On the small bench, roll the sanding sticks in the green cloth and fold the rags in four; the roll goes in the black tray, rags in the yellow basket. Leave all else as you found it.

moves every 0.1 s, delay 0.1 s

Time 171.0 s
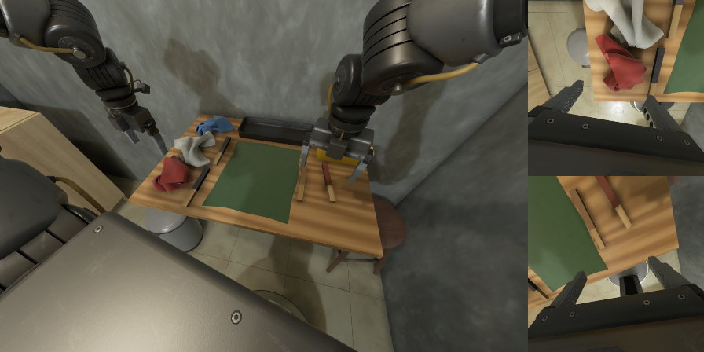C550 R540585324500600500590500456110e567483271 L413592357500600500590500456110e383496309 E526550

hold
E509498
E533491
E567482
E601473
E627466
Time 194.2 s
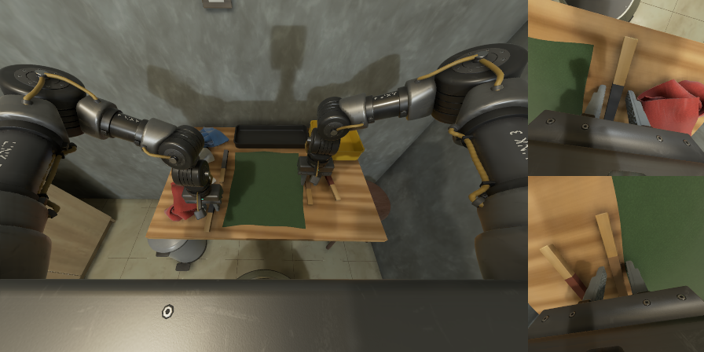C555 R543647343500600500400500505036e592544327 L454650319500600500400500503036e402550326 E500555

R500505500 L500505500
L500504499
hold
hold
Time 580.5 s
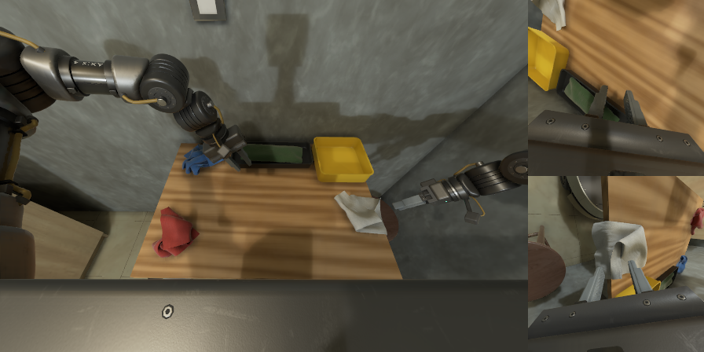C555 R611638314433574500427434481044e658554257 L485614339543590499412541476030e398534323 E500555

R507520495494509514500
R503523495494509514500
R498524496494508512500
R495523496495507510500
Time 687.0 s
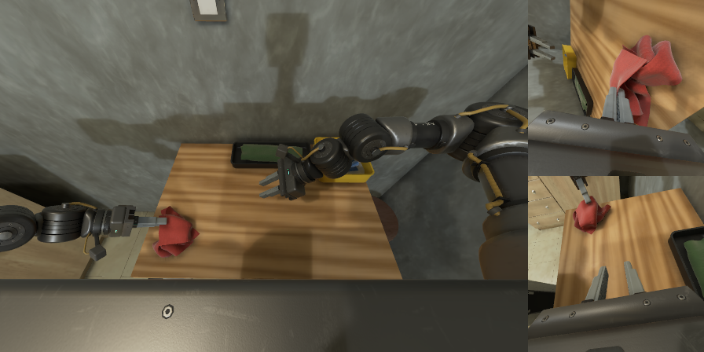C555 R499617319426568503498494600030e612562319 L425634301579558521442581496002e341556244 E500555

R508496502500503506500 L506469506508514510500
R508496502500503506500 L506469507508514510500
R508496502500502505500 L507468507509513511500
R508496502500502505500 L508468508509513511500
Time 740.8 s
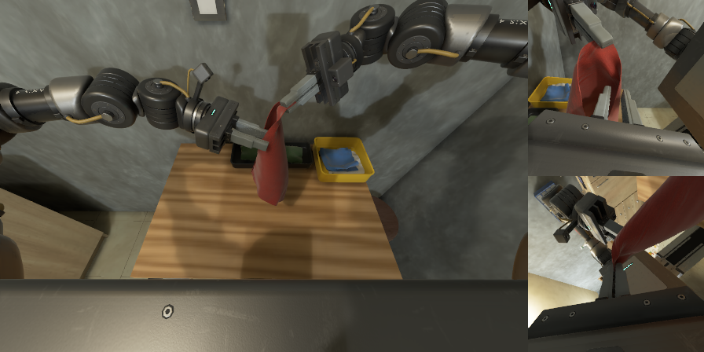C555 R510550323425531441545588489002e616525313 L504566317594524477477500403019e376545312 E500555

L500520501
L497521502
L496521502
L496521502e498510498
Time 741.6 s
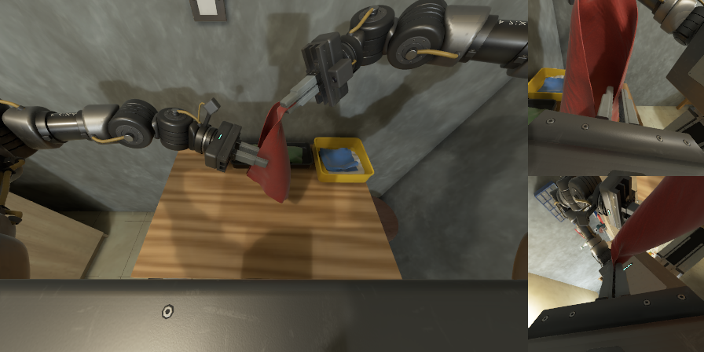C555 R510550323425531441545588489002e616525313 L503583318594524477477500403012e377554312 E500555

L496521502
L496521502
L497521502
L496520502
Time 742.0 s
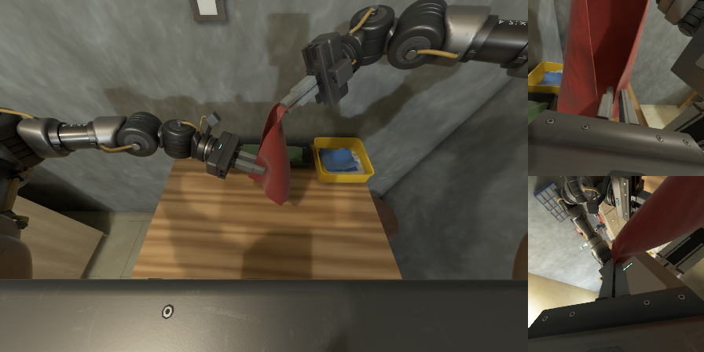C555 R510550323425531441545588489002e616525313 L501591319594524477477500403012e377559312 E500555

L497518501
L497514501
L498510500
L499506500
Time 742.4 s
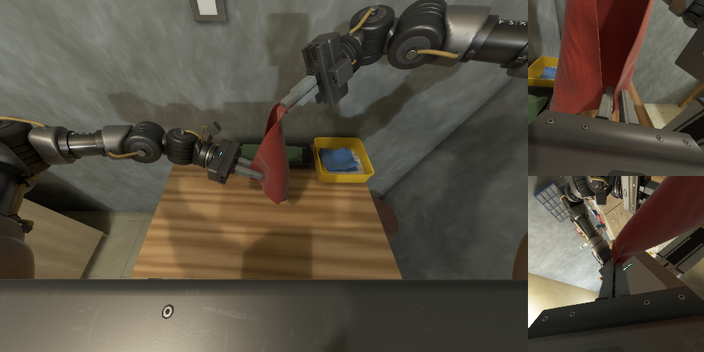C555 R510550323425531441545588489002e616525313 L500598320594524477477500403012e377564311 E500555

hold
hold
R500500500
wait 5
L497501501
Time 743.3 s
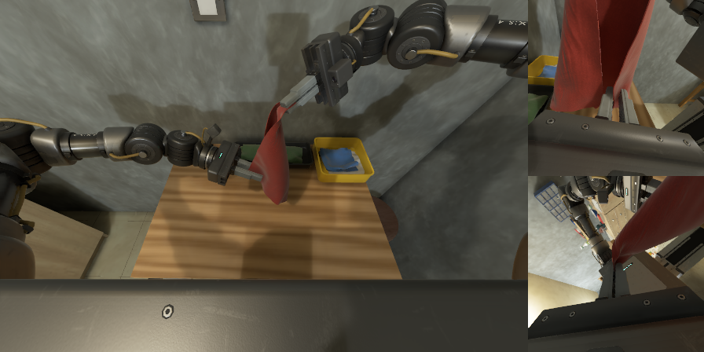C555 R510550323425531441545588489002e616525313 L500599320594524477477500403012e377564311 E500555

L495502501
L491504502e494497496
L489504502
L488504503
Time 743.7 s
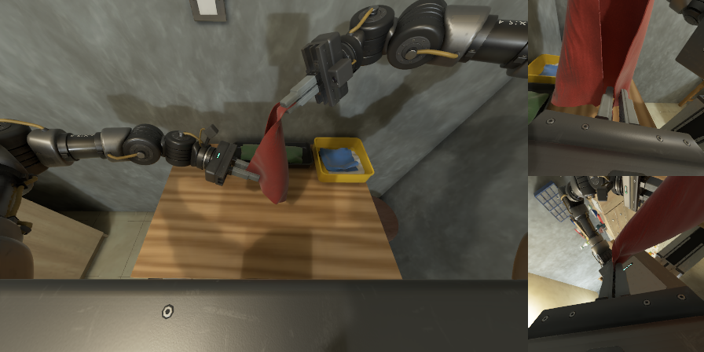C555 R510550323425531441545588489002e616525313 L498600320594524477477500403012e376564310 E500555

L489504503
L492504502
L495502502
L498501501
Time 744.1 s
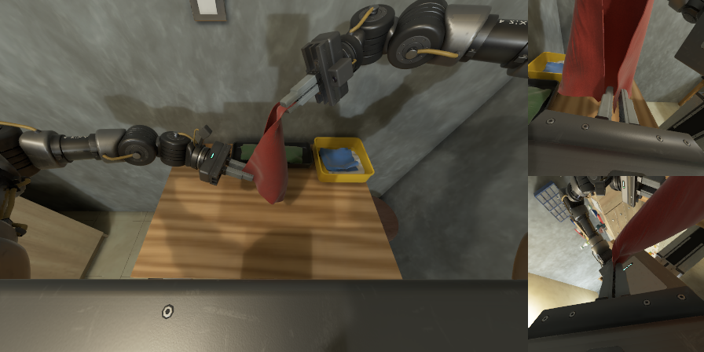C555 R510550323425531441545588489002e616525313 L494601321594524477477500403012e373564308 E500555

hold
hold
hold
hold
L497498500
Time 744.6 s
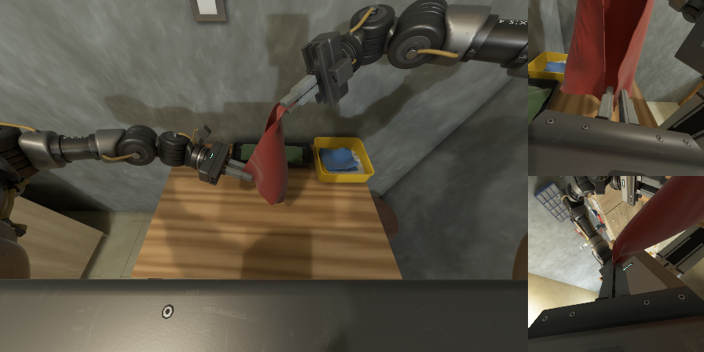C555 R510550323425531441545588489002e616525313 L493602321594524477477500403012e373564308 E500555

L495497501
L491495502
L490495503
L491496503
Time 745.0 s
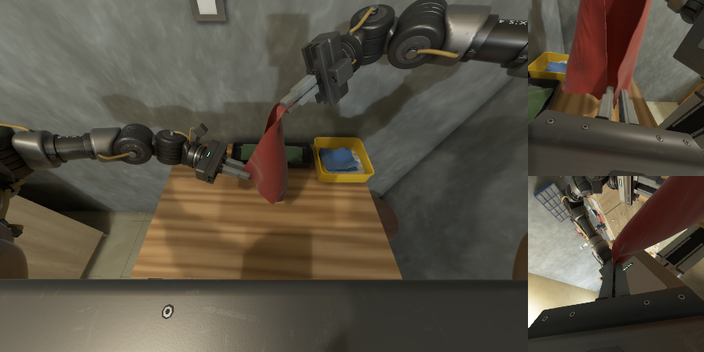C555 R510550323425531441545588489002e616525313 L491600322594524478477500403012e371563307 E500555

L494497502
hold
hold
hold
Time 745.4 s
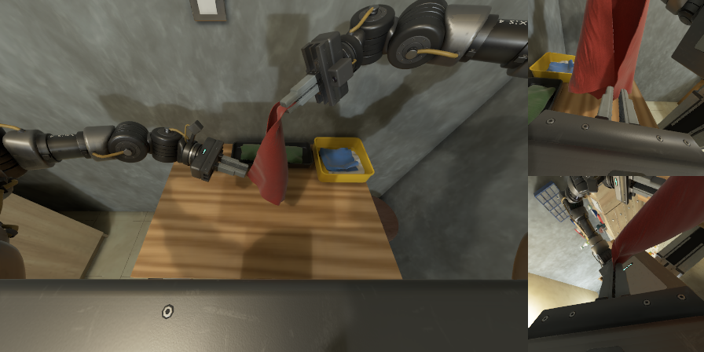C555 R510550323425531441545588489002e616525313 L489599323594524478477500403012e370562305 E500555

L500500500500500500488
hold
hold
hold
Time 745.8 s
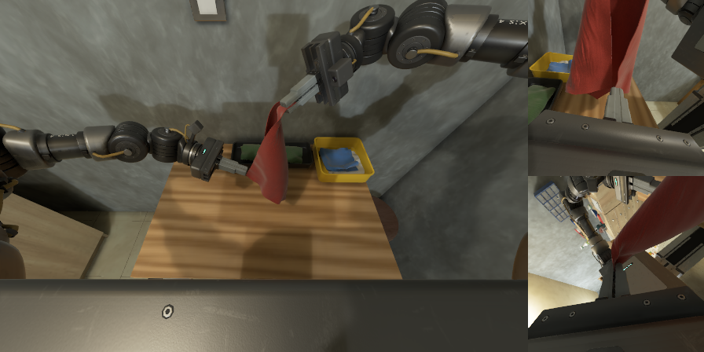C555 R510550323425531441545588489002e616525313 L489599323594524477477500403000e370562305 E500555

hold
hold
hold
hold
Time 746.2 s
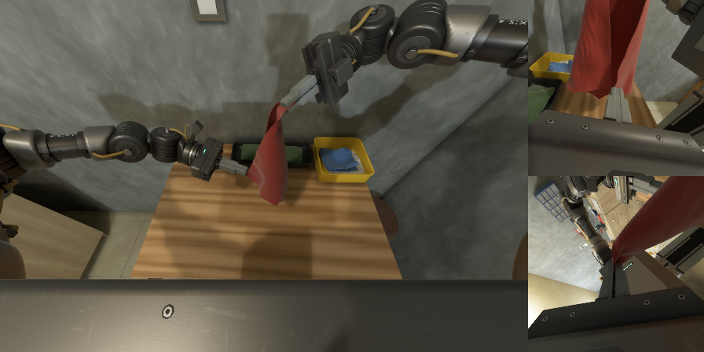C555 R510550323425531441545588489002e616525313 L489599323594524478477500403000e370562305 E500555

hold
hold
hold
hold
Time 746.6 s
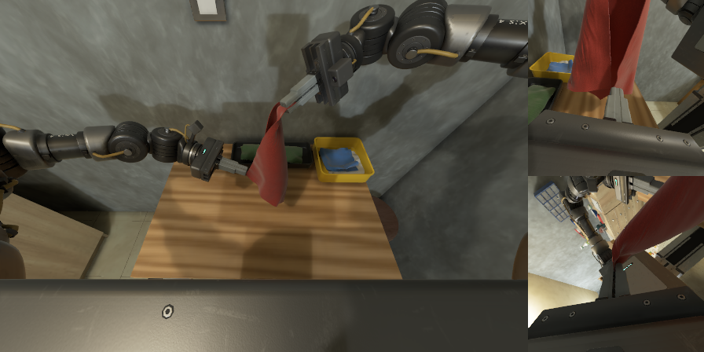C555 R510550323425531441545588489002e616525313 L489599323594524478477500403000e370562305 E500555

hold
hold
hold
hold
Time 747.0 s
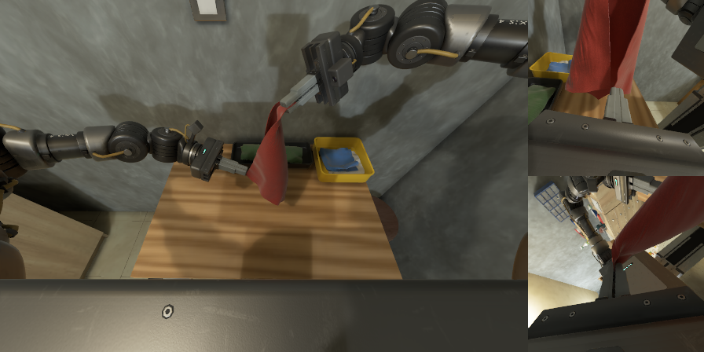C555 R510550323425531441545588489002e616525313 L489599323594524478477500403000e370562305 E500555

hold
hold
hold
hold
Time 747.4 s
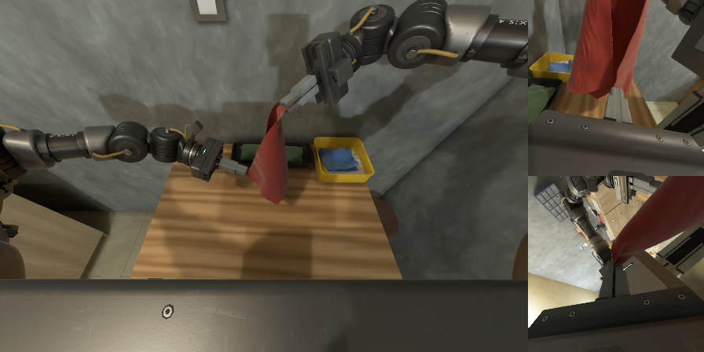C555 R510550323425531441545588489002e616525313 L489599323594524477477500403000e370562305 E500555

hold
hold
hold
hold
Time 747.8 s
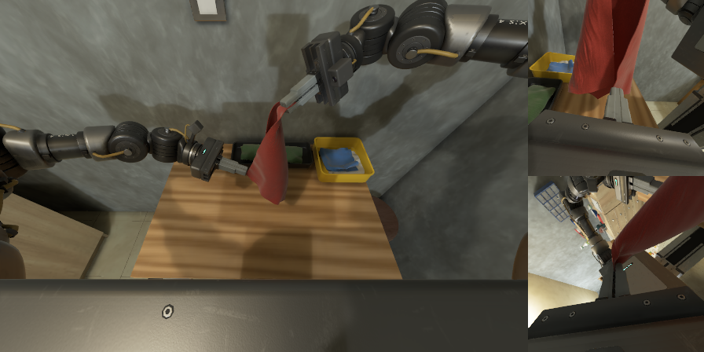C555 R510550323425531441545588489002e616525313 L489599323594524477477500403000e370562305 E500555

hold
hold
hold
hold
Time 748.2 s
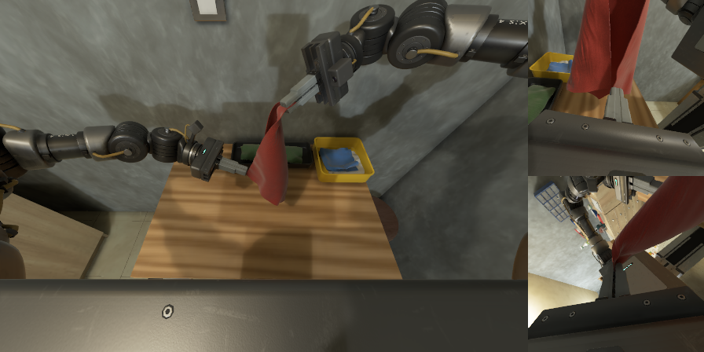C555 R510550323425531441545588489002e616525313 L489599323594524477477500403000e370562305 E500555

hold
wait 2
L499501500500500500520
L498501500
L498503500
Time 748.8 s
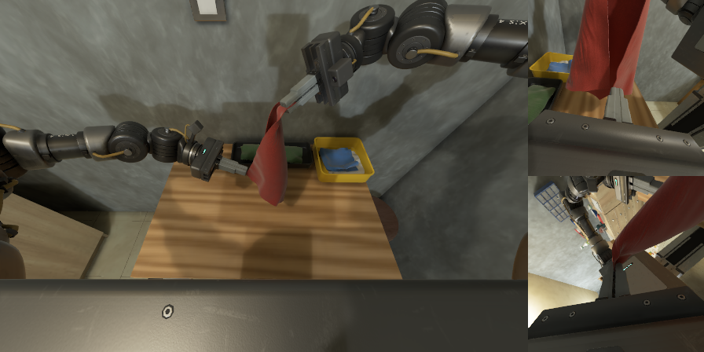C555 R510550323425531441545588489002e616525313 L489599323594524477477500403000e370562305 E500555

L499504499
L501504499
L504503498
L508503497
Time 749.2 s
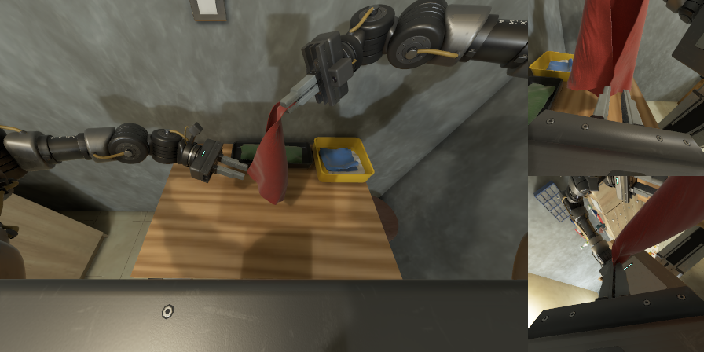C555 R510550323425531441545588489002e616525313 L488601323594524477477500403020e370562305 E500555

L510504496
L509503497
L506502498
hold
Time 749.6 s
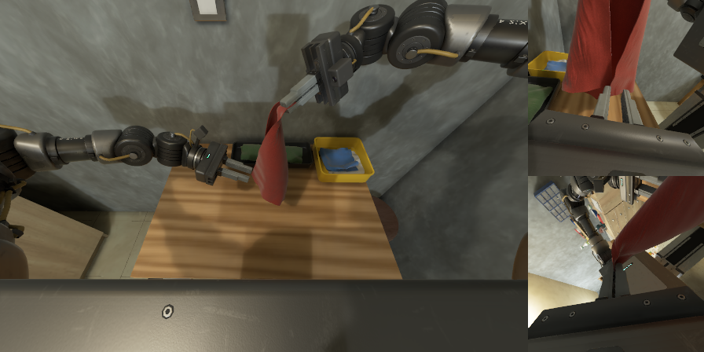C555 R510550323425531441545588489002e616525313 L492602321594524477477500403020e372564306 E500555

hold
hold
L500500500500500500480
hold
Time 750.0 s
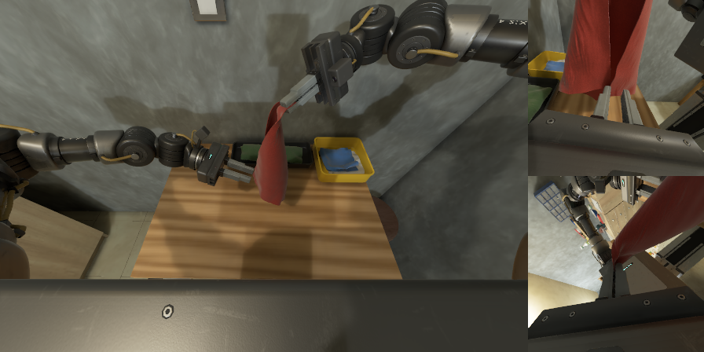C555 R510550323425531441545588489002e616525313 L492602321594524477477500403020e372564307 E500555

hold
hold
hold
hold
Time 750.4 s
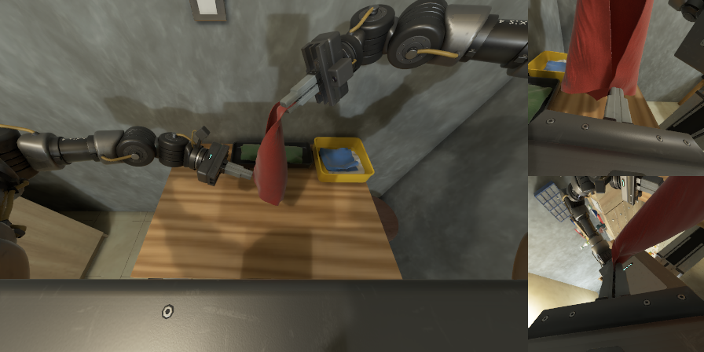C555 R510550323425531441545588489002e616525313 L492602321594524478477500403000e372564307 E500555

hold
hold
hold
hold
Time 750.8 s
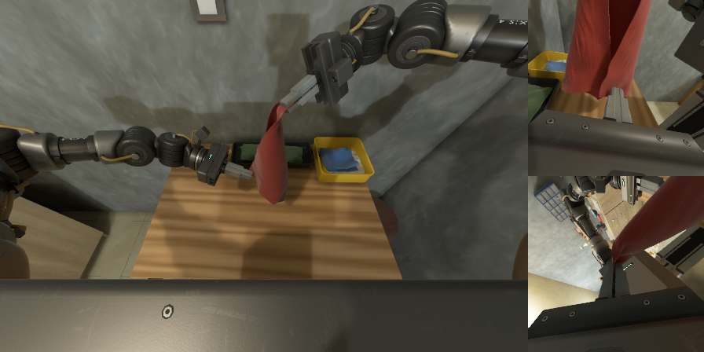C555 R510550323425531441545588489002e616525313 L492602321594524477477500403000e372564307 E500555

hold
hold
hold
hold
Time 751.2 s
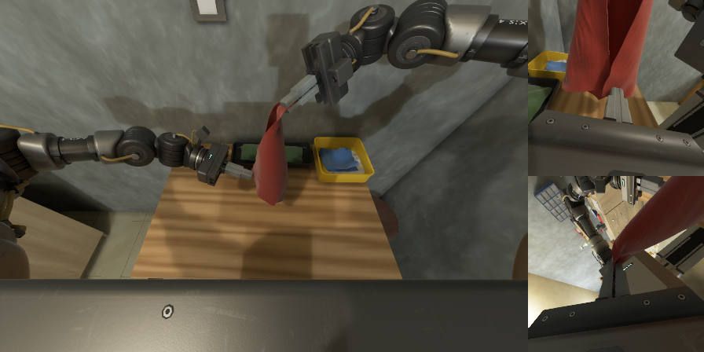C555 R510550323425531441545588489002e616525313 L492602321594524477477500403000e372564307 E500555

hold
hold
hold
hold
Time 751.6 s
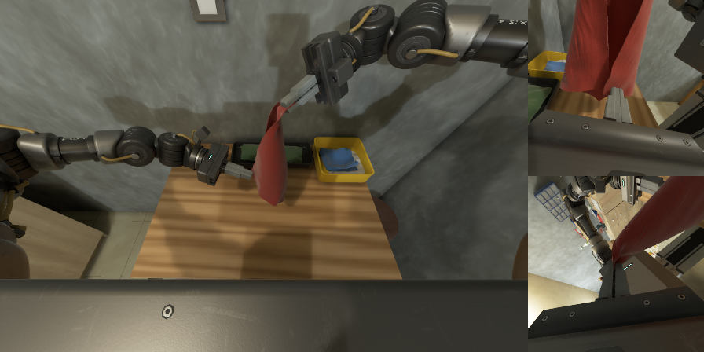C555 R510550323425531441545588489002e616525313 L492602321594524477477500403000e372564307 E500555

hold
hold
hold
hold
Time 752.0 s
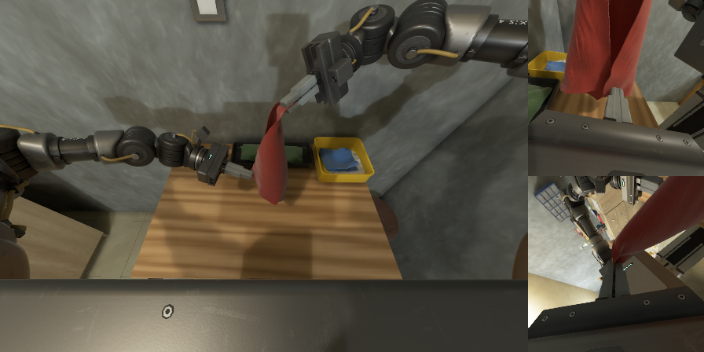C555 R510550323425531441545588489002e616525313 L492602321594524478477500403000e372564307 E500555

hold
hold
hold
hold
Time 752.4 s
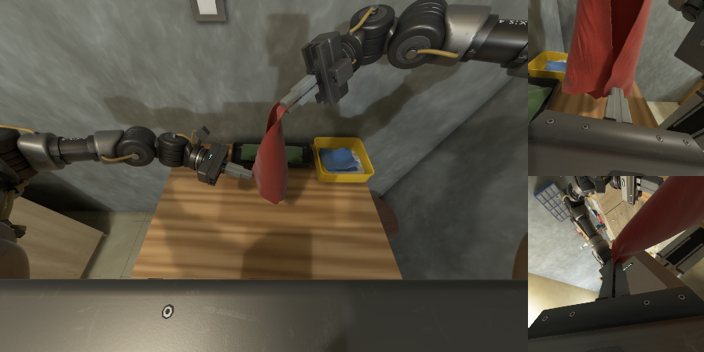C555 R510550323425531441545588489002e616525313 L492602321594524478477500403000e372564307 E500555

hold
L497499500500501500500
L493498501500502500500
L487497503500505500500
L483497505500507499528
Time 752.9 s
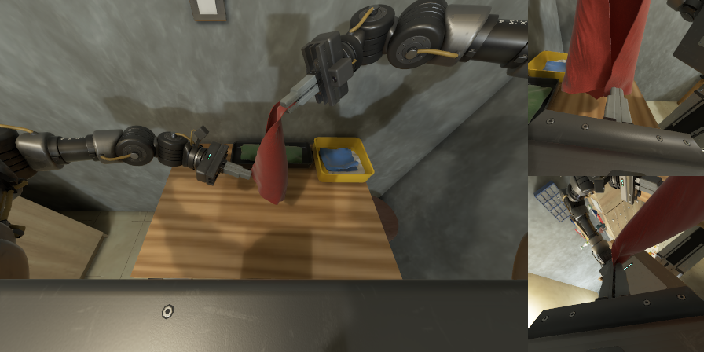C555 R510550323425531441545588489002e616525313 L491602321594524476476500403000e372564306 E500555

L482496508500510499500e503489505
L484497510500512499500
L489497513500514499500
L493498513499514499500
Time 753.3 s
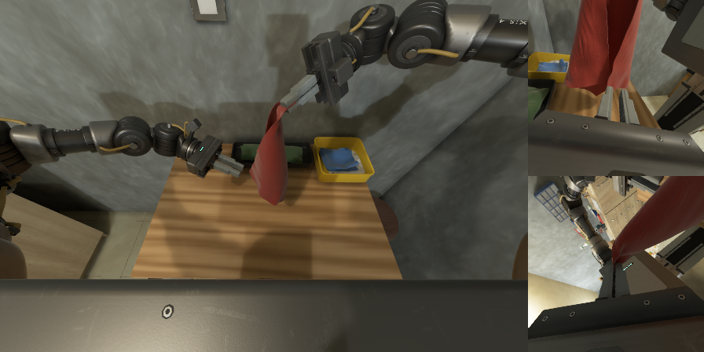C555 R510550323425531441545588489002e616525313 L485600325591523465464500407020e372560308 E500555

L496498513499513499500
L497499511499511499500
L498499508500508499500
L498499504500505500500
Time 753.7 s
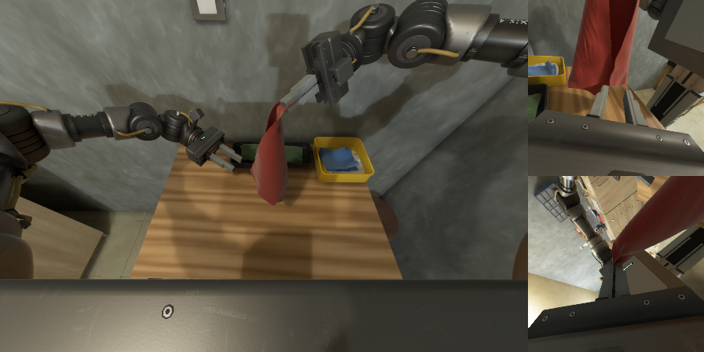C555 R510550323425531441545588489002e616525313 L482600329583521449448500415028e380558314 E500555

L499500501500503500500
hold
hold
hold
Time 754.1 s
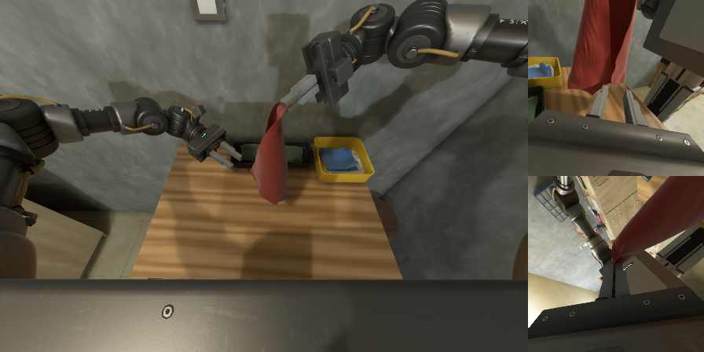C555 R510550323425531441545588489002e616525313 L482600331581521445444500417028e383557316 E500555

hold
hold
hold
hold
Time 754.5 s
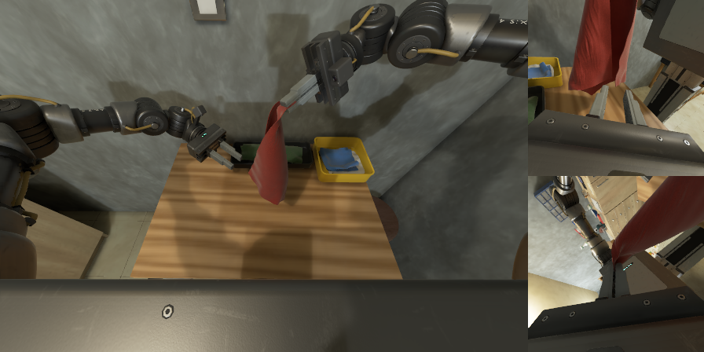C555 R510550323425531441545588489002e616525313 L482600331581521445444500417028e383557316 E500555

hold
hold
hold
hold
